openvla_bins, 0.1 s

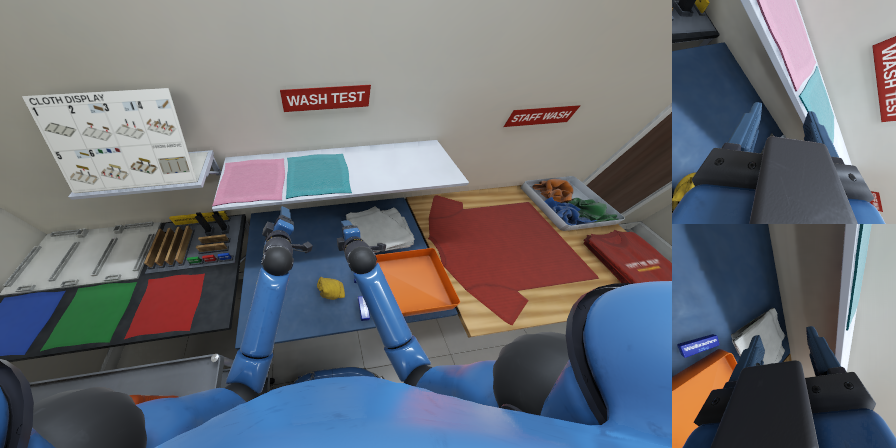R 37 30 809, -15 -30 94, -10 -94 -31, 62. L -189 -17 756, -19 -50 85, 56 -76 -33, 62. Base. Head -6 52. Camera 1761, 0 -62 -79

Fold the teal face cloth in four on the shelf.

130 120 127 128 129 129 169 131 125 132 125 135 117 175 128 128 128 128 128
